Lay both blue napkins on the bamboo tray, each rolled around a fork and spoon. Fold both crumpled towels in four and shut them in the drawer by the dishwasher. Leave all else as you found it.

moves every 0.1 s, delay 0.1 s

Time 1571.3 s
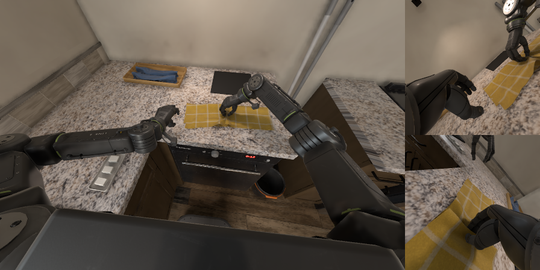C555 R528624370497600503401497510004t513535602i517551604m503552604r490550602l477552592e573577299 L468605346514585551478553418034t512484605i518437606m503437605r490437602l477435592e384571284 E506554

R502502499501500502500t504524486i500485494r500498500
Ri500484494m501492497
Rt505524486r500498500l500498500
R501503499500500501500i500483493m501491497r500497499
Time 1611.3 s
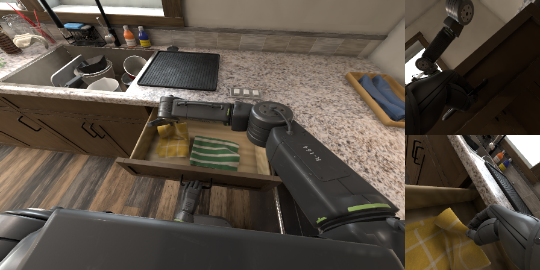C555 R461621352506600501464501593000t516538603i519549606m505549606r489542603l477544592e539566304 L494640286521570569479572433000t513460601i516454605m504459603r490459603l476453592e405615232 E506554

R502506501502502501500e499511497 L503497492
R502506501502502501500e499511497
R502505502502502501500e499509497 L503497493l501502499
R502505501502502501500 L502497493
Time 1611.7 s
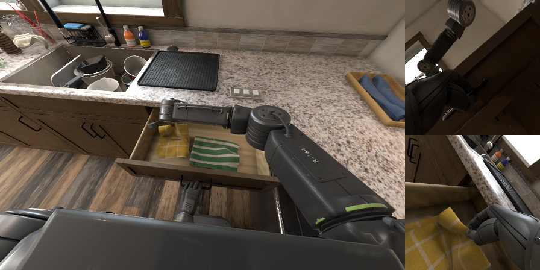C555 R462624353506600503466499594000t516538603i519549606m505549606r489542603l477544592e539569304 L494640285520570569480572433000t513460601i516454605m504459603r490459603l476453592e405615232 E506554

R502505501502502501500 L502497492
R502505501502502501500
R502505501502502501500 L503497492
R502505501502502501500
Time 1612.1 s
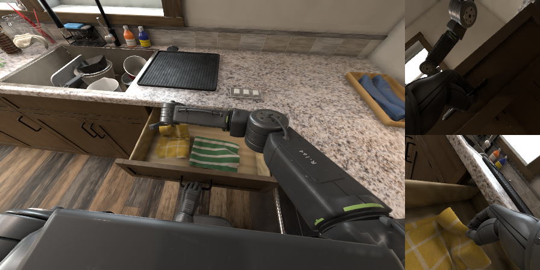C555 R462626354505600505468497595000t516538603i519549606m505549606r489542603l477544592e538571303 L494640285521570569480572433000t513460601i516454605m504459603r490459603l476453592e405615232 E506554

R503505501502502501500 L503497492
R503505502502502501500
R503505502502502501500 L502497492
R502505501502502501500e499509496
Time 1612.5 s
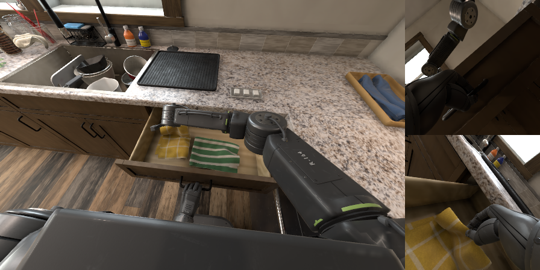C555 R462628355504600507470495595000t516538603i519549606m505549606r489542603l477544592e538573303 L494640284521570569480572433000t513460601i516454605m504459603r490459603l476453592e405615231 E506554

R502505501502502501500 L502497493
R502505501502502501500 L503497493
R502505502502502501500 L503497492
R502506501502502501500
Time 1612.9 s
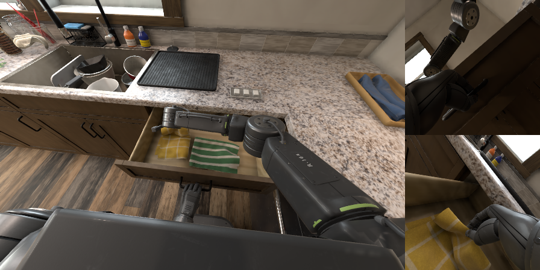C555 R462630356503600509473492596000t515538603i519549606m505549606r489542603l477544592e538575302 L494640284521570569480572433000t513460601i516454605m504459603r490459603l476453592e405615231 E506554

R502505501502502501500e497509496 L502497492
R502505501502502501500e497510496
R502505502502502501500e497509496 L502497492
R502505502502502501500
